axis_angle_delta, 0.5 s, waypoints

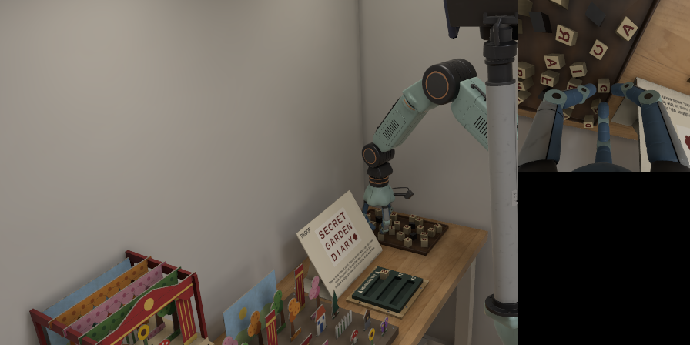R 512 115 50, 0 0 -100, -34 94 0, 27, tips 0 -22 147, 19 10 146, -19 10 147. Base. Camera -821 1017 943, 86 -33 -39, -40 -91 -10

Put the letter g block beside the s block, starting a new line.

position: 0.0 0.1 -2.2; rotation: 0.01 -0.72 0.70 0.4; gripper: 2.8; thumb: 0.0 0.0 0.0; index: 0.0 0.0 0.0; middle: 0.1 0.0 -0.1
